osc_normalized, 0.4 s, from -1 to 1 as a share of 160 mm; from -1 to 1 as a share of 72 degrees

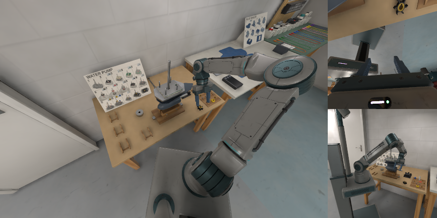R 463 -19 196, -44 -26 -86, 50 -87 0, 67. Base. Head 9 55. Camera -5 161 742, 57 9 -82, 15 -99 0

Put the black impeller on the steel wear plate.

[0.276, -0.110, -0.206, -0.016, 0.046, -0.221, -0.21, 0.000, 0.000, 0.000, 0.000, 0.000]
